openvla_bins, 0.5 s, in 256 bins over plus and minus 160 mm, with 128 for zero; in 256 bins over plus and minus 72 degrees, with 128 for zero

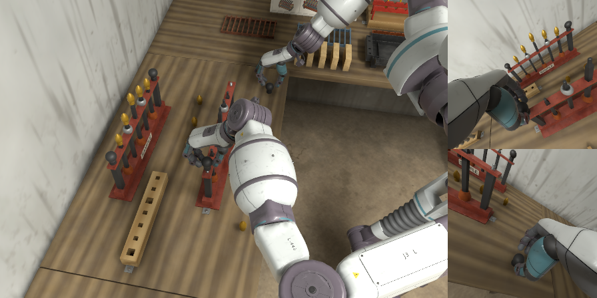R 186 -269 1659, 0 63 77, -93 -27 23, 34, tips 21 31 153, 33 85 154, 9 85 154. L -47 33 1209, 0 63 77, 98 15 -12, 24, tips 21 -36 153, 34 -79 155, 9 -81 154. Camera 1172, 0 -63 -77

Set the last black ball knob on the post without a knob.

128 136 139 128 128 128 73 128 128 128 128 128 128 128 128 128 128 132 133 128 128 128 20 128 128 128 128 128 128 128 128 128
